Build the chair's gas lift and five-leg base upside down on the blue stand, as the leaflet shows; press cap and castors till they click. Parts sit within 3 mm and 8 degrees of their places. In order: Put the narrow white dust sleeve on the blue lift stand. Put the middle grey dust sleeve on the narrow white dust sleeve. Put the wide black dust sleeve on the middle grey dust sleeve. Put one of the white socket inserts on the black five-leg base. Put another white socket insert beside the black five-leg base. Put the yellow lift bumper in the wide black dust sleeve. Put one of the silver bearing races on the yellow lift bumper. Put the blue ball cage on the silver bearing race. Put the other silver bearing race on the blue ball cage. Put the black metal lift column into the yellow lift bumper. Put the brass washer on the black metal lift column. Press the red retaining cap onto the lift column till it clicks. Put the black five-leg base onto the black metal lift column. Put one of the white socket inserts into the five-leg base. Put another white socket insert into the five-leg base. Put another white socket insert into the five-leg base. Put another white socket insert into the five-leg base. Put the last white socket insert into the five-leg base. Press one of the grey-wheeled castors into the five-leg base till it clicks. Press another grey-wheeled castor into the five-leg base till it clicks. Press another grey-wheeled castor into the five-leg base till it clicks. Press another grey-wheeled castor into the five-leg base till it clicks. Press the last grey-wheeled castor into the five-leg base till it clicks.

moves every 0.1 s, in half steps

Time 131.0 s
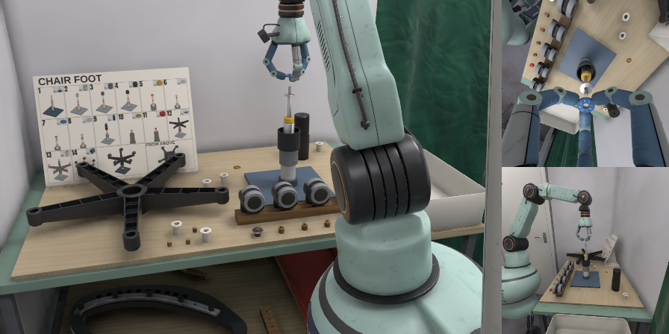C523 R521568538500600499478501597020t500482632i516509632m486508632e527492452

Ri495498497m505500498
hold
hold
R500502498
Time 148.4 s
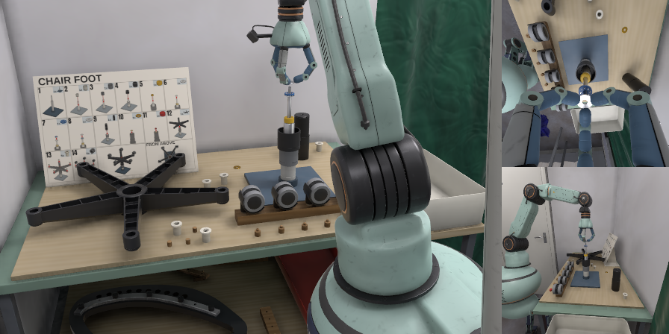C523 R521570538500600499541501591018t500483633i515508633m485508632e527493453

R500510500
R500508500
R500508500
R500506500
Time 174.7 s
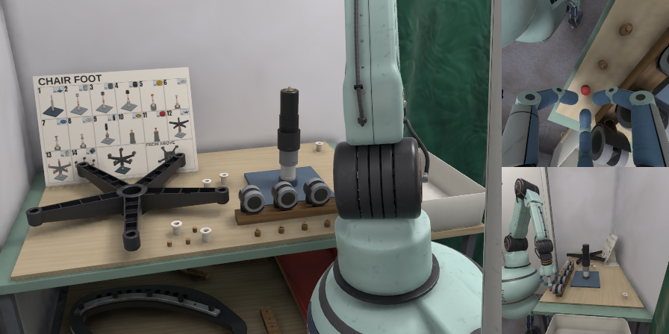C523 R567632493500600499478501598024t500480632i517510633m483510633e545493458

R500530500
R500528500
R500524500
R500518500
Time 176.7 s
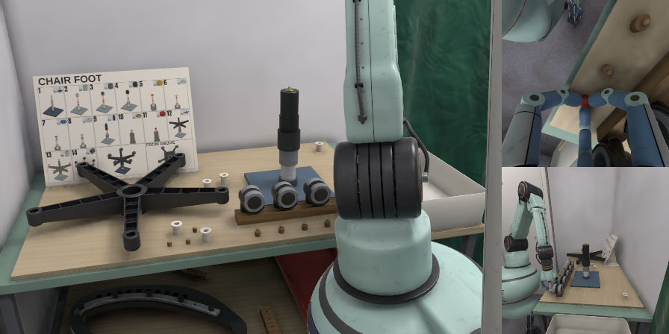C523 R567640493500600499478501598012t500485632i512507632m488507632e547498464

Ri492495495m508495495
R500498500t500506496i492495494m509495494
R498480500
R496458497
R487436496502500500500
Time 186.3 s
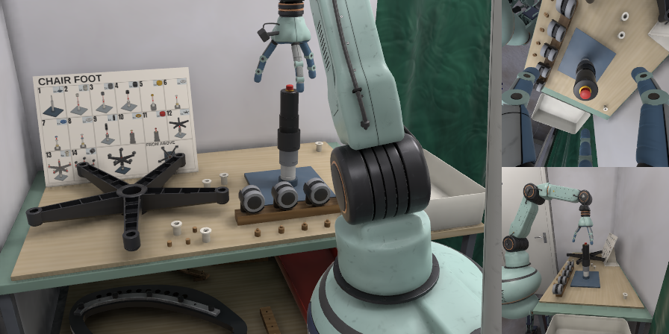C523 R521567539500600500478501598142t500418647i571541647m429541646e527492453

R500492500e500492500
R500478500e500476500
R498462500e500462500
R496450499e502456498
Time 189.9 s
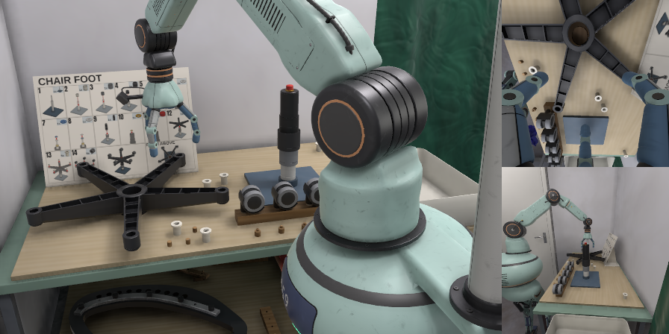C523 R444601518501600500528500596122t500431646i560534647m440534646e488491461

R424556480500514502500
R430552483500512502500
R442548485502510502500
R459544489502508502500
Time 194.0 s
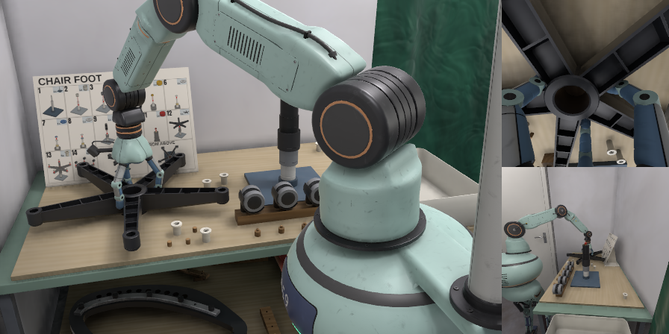C523 R426631514500600500539500592082t500433646i535520647m466520646e473514465

Ri496498500m504498500
Ri496498500m504497500
Ri496497500m504497500
Ri496497500m504498500
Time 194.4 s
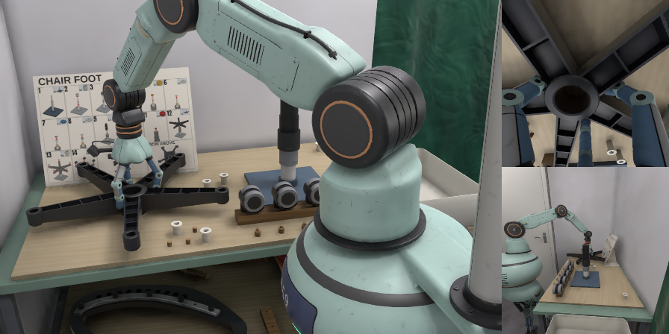C523 R426631514500600500539500592075t500433646i531518647m470517646e473514465

Ri496497500m504498500
Ri496497500m504498500
Ri496497500m504497500
Ri495497500m500499500
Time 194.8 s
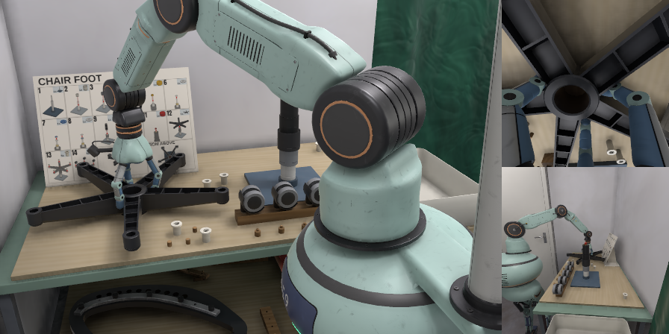C523 R426631514501600500539500592070t500433646i526515647m474516647e473514465

Ri495497500m499500500
Ri498499500
Rt500524500i483490492m518489492
Rt500539496i468481480m534480480
Rt500549490i458475465m543475466
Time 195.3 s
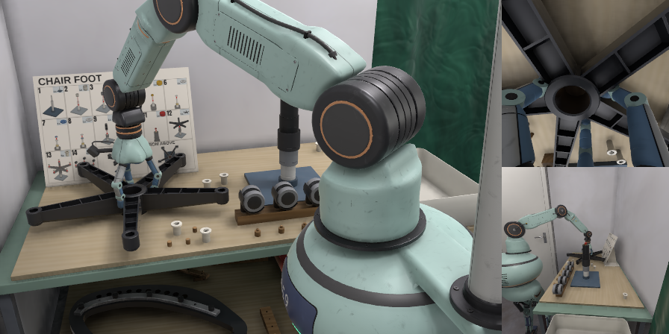C523 R425631514501600500539500592063t500439646i523516646m475515646e473514465

Rm542475467
Rt500544491i459473466
hold
Rm542475467
hold
R500494502
R500478502
R502456502t500543491i460474467m542475467
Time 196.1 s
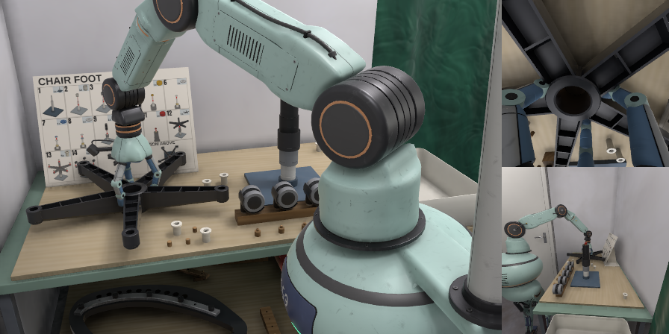C523 R425629514501600500539500592062t500441646i523516646m476516646e473513465

R506442503
R511434504
R527432509
R544430514498500500500
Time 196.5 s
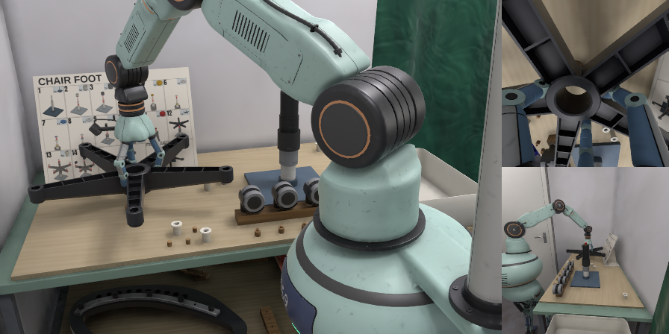C523 R430616515501600500539499592062t500441646i523516646m476516646e477504463

R562426519
R573424521m542476467
R582424519498500498500
R583426515
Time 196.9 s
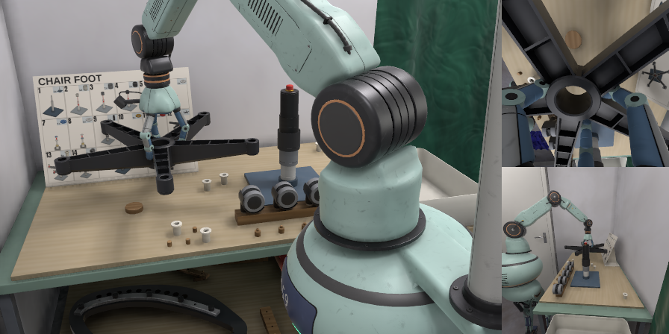C523 R446601520501600500539499592062t500441646i523516646m476516646e488492462

R581428515
R583428515498502500500
R585428515
R583428515
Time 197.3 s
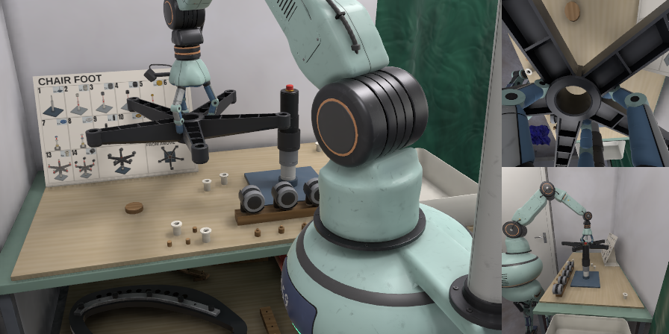C523 R464586524501600500540500592062t500441646i523516646m476516646e499481459

R583428515t500542491m543477467
R582428517
R584430519498502498500
R584430519
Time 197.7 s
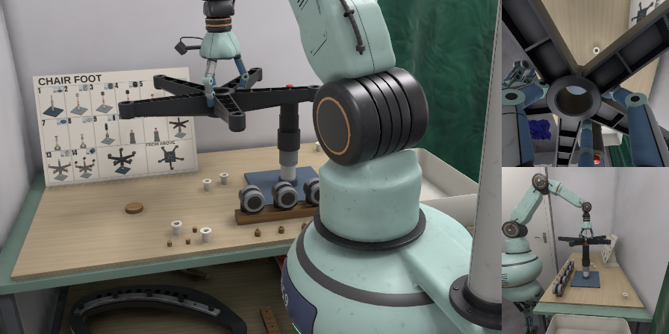C523 R482572528502600499540500592062t500442646i524517646m477517646e510473455

R584434519i458474468m542476468
R587436524500500500500
R586440528
R588444532500498500500
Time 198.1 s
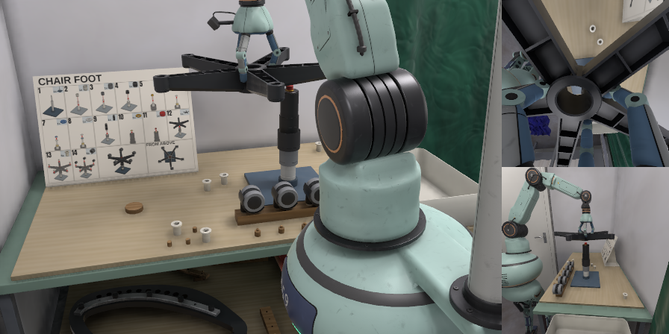C523 R501559534502600500540500592062t500442646i524517647m477517646e519469453

R585452534
R579460533500498502500
R570470529i458474467m542476468
R559484525
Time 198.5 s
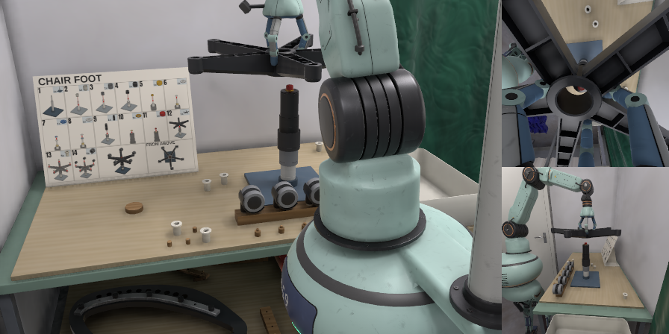C523 R518553541501600500538500592062t500442646i524517647m477517646e526469456

R538510515500500500500
R519530507
R506536503
R500530500
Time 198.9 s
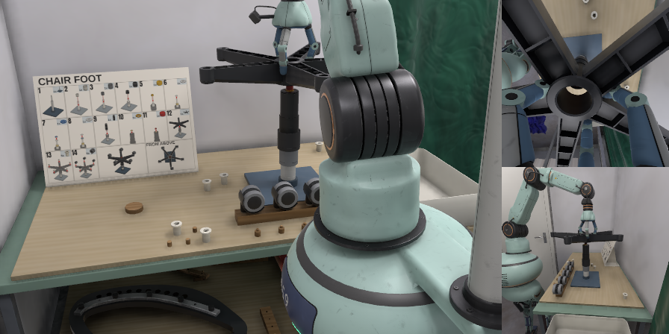C523 R522560543501600500538500592062t500442646i524517647m477517646e527471459

R498516498i457475467m542477469
hold
hold
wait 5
R503494496
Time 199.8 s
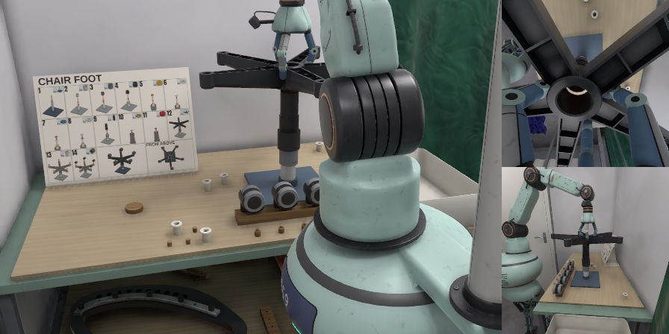C523 R522562543501600500538499592062t500443646i524518647m477518646e527471460

R503498494498502502500
R503502494t500540492i457475466m543478469
R501506496
R500504498
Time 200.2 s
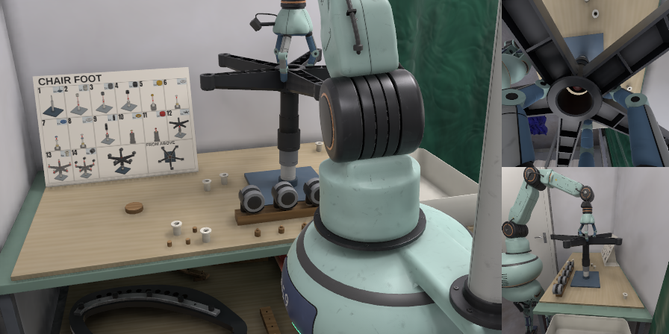C523 R522564542500600500539500592062t500443646i524518647m477518646e527472460

R500504498
R500504498
R500504498
R500504500
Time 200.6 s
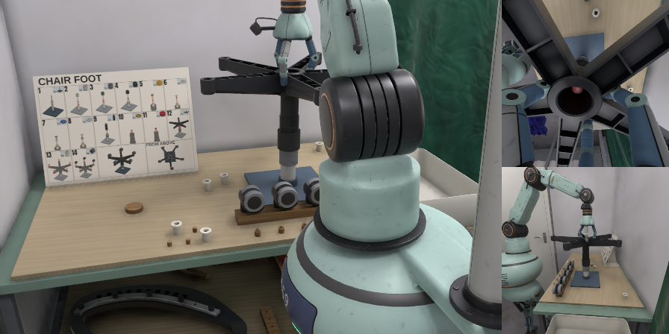C523 R522566542500600500539500592062t500443646i524518647m477518646e527472460

R500504500
R498504498
R498504498
R500504498
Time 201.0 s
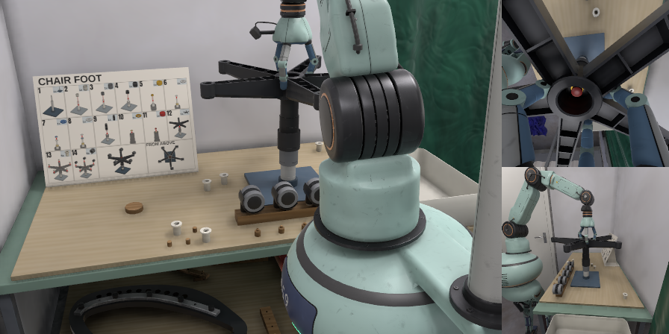C523 R522568542500600500539500592062t500443646i524518647m477518646e527473461

R500504498
R500504498t500538492i457475466m543478469
R500504500
R500504500
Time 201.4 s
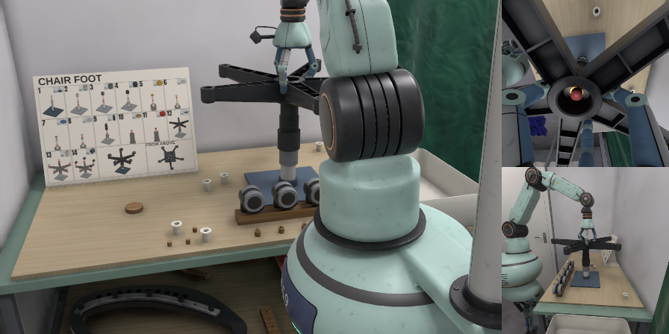C523 R522571542500600500539500592062t500443646i524518647m477518646e527473462

R500504498
R500502498
R500502498
R500504498
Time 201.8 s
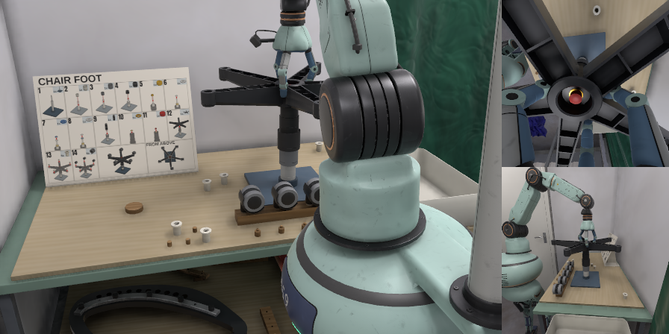C523 R522573542500600500539500592062t500443646i524518647m477518646e527474463

R500506498
R500506498
R500504500
R500502500
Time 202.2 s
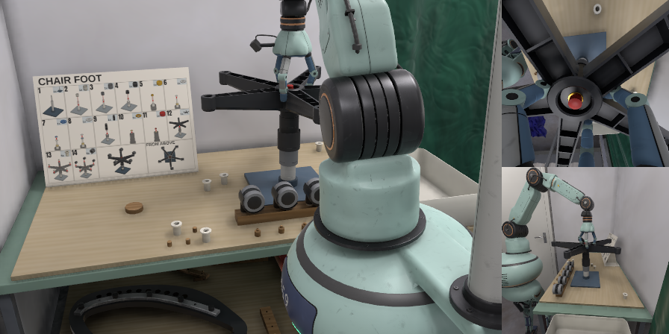C523 R522576542500600500539500592062t500443646i524518647m477518646e527474464

R500502500
R500504498
R500504498t500537493m543479469
R500504498
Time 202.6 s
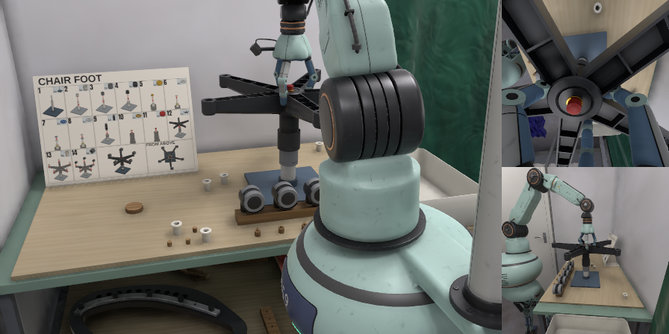C523 R522578542500600500539500592062t500443646i524518647m477518646e527475464

R500504498
R500504498
R500504500
R500508500502500500500t500523498i470484484m529486485
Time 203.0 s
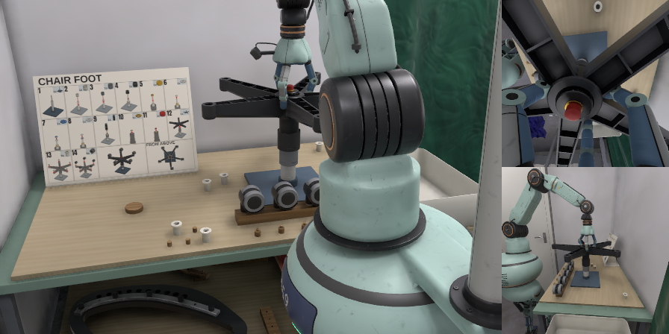C523 R522580542500600500539500592062t500443646i524518647m477518646e527476465

Rt500504500i494497499m506497499
Rt500498500i501501500m499501500
Rt500496500i503501500m497501500
Rt500493500i509504499m490505500
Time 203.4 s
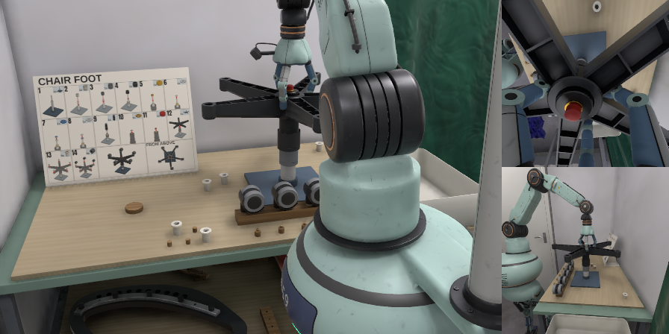C523 R522580542500600501539499592067t500440646i526520647m475519646e527475465

Rt500481500i532515498m468515499
Rt500476499i541519496m459519497
Rt500487500i527513499m473512499
Rt500499500i510504499m490504499
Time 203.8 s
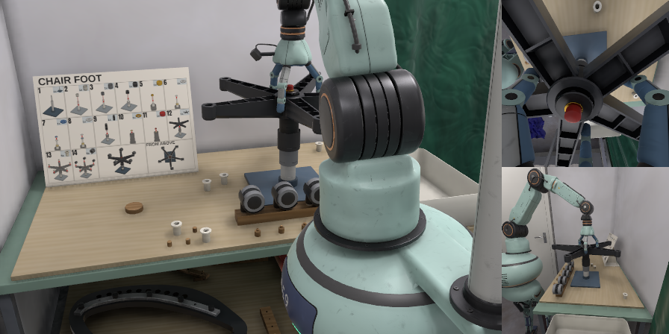C523 R522581542500600501539499592133t500418646i561536646m439536646e527475465

Rt500509501i499499501
Rt500510501
Rt500508500
Rt500505500
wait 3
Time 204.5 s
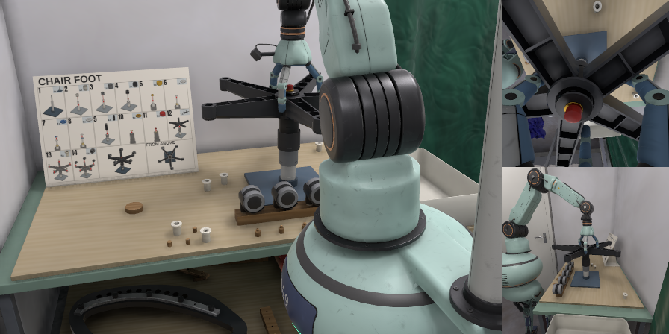C523 R522581542500600501539499592123t500431647i560535646m440535646e527475465

R500480500
R500460498
R495450493
R488450490t500504500i495497500m506496500
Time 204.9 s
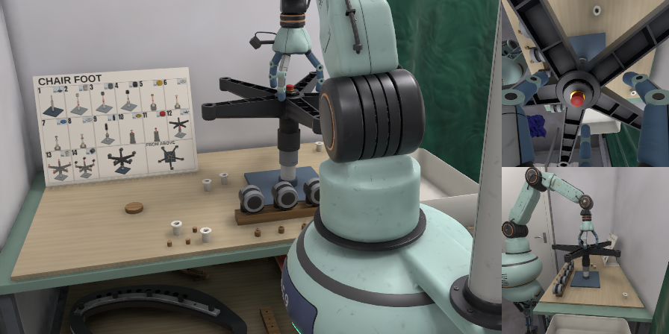C523 R522572541500600501539499592122t500431647i560535646m440535646e527473462

R470460476t500510500i489494500m511493500
R454474461500502500500t500510500i490494500m511493500
R438484448t500508500i490494500m511493500
R427492442500502500500t500505500i490494500m511494500
